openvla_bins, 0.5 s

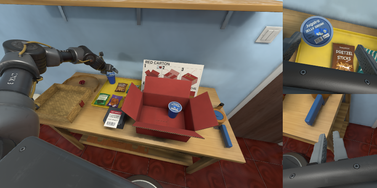R 603 283 435, -22 -11 97, 96 -20 20, 14. L -250 -184 856, 14 5 99, 98 14 -15, 106. Base. Head 20 46. Camera 653, 0 -70 -72

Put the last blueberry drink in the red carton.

128 128 128 128 128 128 32 113 131 142 129 126 127 246 128 128 128 128 128
